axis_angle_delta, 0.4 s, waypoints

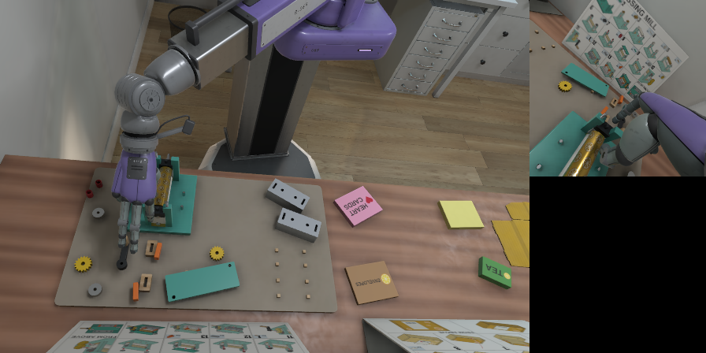R 495 -488 101, -5 -1 -100, 98 -20 -5, 78, tips 20 18 123, 22 72 124, 4 150 97, -18 141 93, -17 29 64. Base. Camera 885 -457 766, -52 28 -81, 23 96 18

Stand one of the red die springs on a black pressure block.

position: 0.0 0.0 0.9; gripper: 7.8; thumb: 0.0 0.0 0.0; index: -0.1 -0.2 0.0; middle: 0.0 0.0 0.0; ring: 0.0 0.0 0.0; little: 0.0 0.0 0.0
base: 0.0 0.0 0.0
